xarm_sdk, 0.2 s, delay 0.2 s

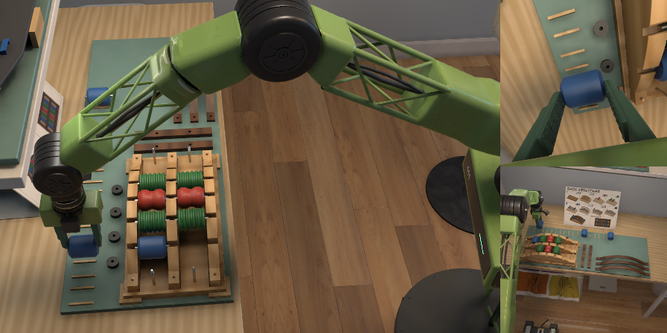R 1013 223 889, 0 -3 -100, -98 -18 0, 57. Base. Camera 605 1011 2001, 5 -68 -73, -100 -9 1
arm.set_servo_cartesian([1012.5, 222.9, 888.8, 179.9, -1.9, -79.4])
arm.set_gripper_position(464)
base.move(0.0, 0.0, 0.0)

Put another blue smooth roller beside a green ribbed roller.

arm.set_servo_cartesian([937.9, 211.0, 932.6, 179.8, -8.0, -79.5])
arm.set_gripper_position(384)
